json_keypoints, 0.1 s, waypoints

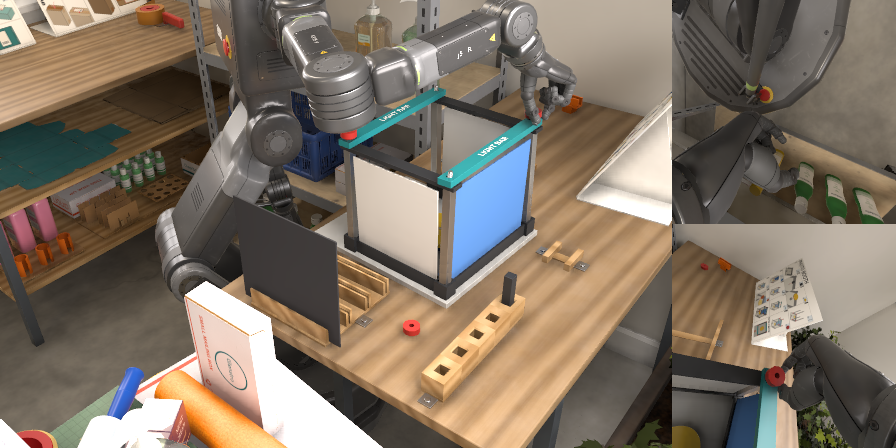R 373 -479 1068, 0 0 -100, 99 14 0, 3, tips 7 34 122, 16 60 124, 7 44 69, -9 40 61, -21 40 55. L 55 308 389, 14 72 -68, -8 69 72, 27, tips 15 -17 124, 15 -76 126, 7 -44 74, -10 -40 66, -21 -39 59. Base. Camera -322 -1467 1629, 24 79 -56, 95 -32 -5
{"right": {"points": [372.9, -479.1, 1187.9, 362.2, -480.5, 1067.9, 384.7, -477.3, 1068.0], "thumb": [7.4, 34.2, 122.1], "index": [16.1, 60.3, 124.0], "middle": [6.7, 43.7, 68.7], "ring": [-9.5, 39.9, 61.0], "little": [-20.6, 39.8, 54.8]}, "left": {"points": [38.6, 221.7, 470.1, 53.3, 324.7, 405.8, 57.1, 292.2, 371.8], "thumb": [15.2, -17.4, 124.2], "index": [15.4, -75.7, 125.5], "middle": [6.6, -43.5, 73.6], "ring": [-10.0, -40.4, 65.9], "little": [-21.2, -38.9, 59.4]}, "base": [0.0, 0.0, 0.000]}

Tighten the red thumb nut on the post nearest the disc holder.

{"right": {"points": [372.6, -476.2, 1187.3, 363.8, -480.3, 1067.3, 381.9, -471.8, 1067.3], "thumb": [13.7, 36.6, 123.5], "index": [15.9, 56.7, 123.6], "middle": [6.7, 43.7, 65.7], "ring": [-9.5, 40.9, 59.1], "little": [-20.5, 40.8, 52.8]}, "left": {"points": [39.2, 221.8, 469.9, 53.8, 324.6, 405.4, 57.6, 292.2, 371.7], "thumb": [15.3, -18.2, 124.2], "index": [15.6, -75.5, 124.8], "middle": [6.6, -43.5, 73.7], "ring": [-10.0, -40.4, 65.1], "little": [-20.9, -38.9, 59.5]}, "base": [-0.1, 0.2, 0.000]}
